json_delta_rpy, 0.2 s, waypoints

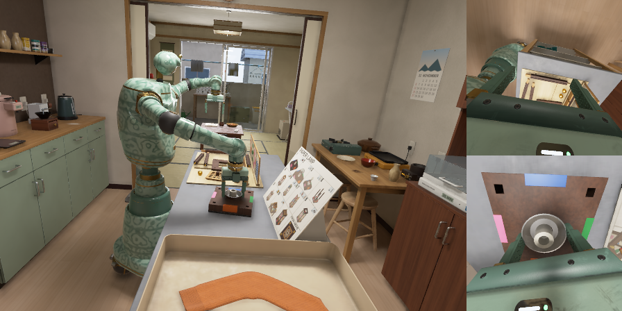R 503 -500 893, 0 0 -100, 99 13 0, 76. L 368 357 1122, 0 -1 -100, 100 -1 0, 110. Base. Camera 443 -1563 1405, 4 95 -30, 100 -2 7

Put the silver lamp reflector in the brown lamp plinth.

{"right": {"position": {"x": -0.3, "y": -0.7, "z": -1.5}, "grip": 0.86}, "left": {"position": {"x": 0.1, "y": 0.1, "z": 0.0}}, "base": {"forward": 0.0, "left": 0.1, "turn_left": 0.0}}
